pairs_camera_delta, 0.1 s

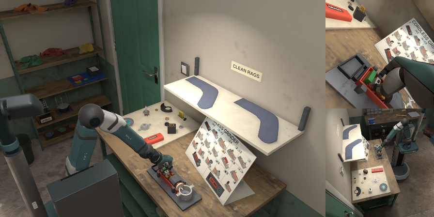R 20 339 1486, 9 87 48, 80 -35 48, 7, tips 15 31 124, 16 61 125, 7 45 63. Base. Camera 1139, -2 -84 -54

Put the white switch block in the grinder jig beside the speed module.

position x=-1 y=+0 z=-1 rotation rx=-0.3 ry=-0.3 rz=+0.3 grip=-7 thumb thumb_x=+4 thumb_y=+31 thumb_z=-13 index index_x=+6 index_y=-29 index_z=-13 middle middle_x=+0 middle_y=+0 middle_z=+0 | base forward=+0 left=+0 turn_left=+0.0
